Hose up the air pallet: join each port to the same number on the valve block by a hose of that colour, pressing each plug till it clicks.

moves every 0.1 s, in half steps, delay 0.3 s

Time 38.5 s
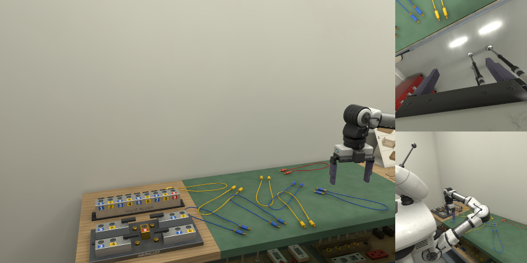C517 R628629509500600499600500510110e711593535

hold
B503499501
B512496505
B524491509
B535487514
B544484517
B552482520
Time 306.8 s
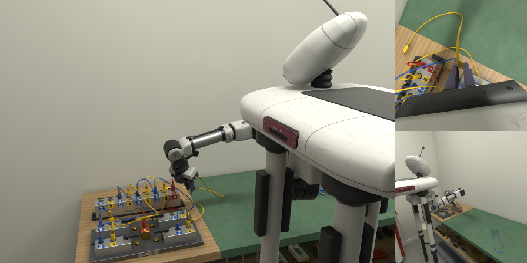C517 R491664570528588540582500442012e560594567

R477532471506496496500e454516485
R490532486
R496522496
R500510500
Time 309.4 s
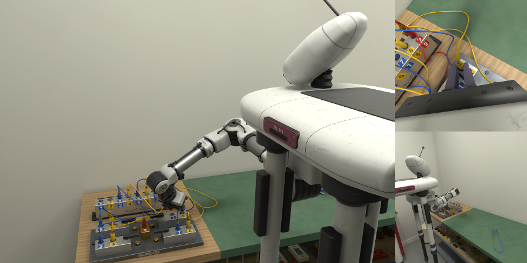C517 R482677555531577556587500451012e537597561

R502520502
R502522502
R500526502
R502522502
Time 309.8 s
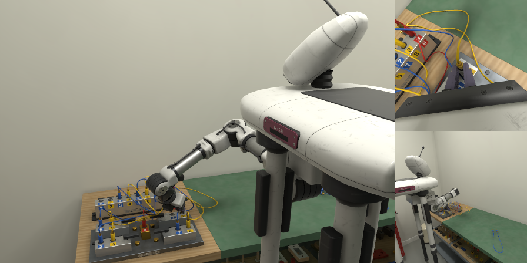C517 R482678555532576557587501451012e536598560

R502526502
hold
hold
R502520502
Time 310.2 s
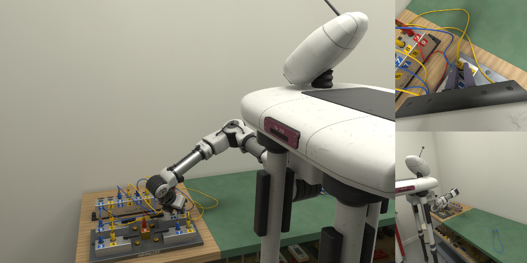C517 R482680555532575558587501451012e535599560

R502514502
R502510502
R502504502
R502500502
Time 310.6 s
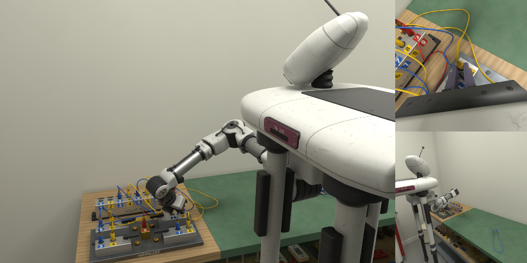C517 R482680555532575558587501451012e535599560

R502498502
hold
hold
R500498500500500498513
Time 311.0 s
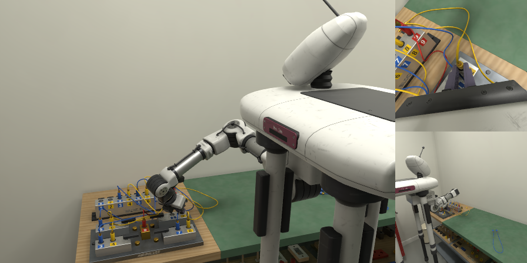C517 R482680555531577556587500451012e536599561

hold
hold
hold
hold
hold
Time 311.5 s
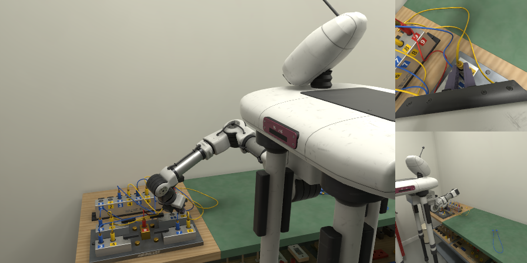C517 R482680555532577556587500451023e537598561

R498494496
R494482488
R487464478498502502500e492480492
R483448470492506504500e496466490
R485442476486510508500e506450490
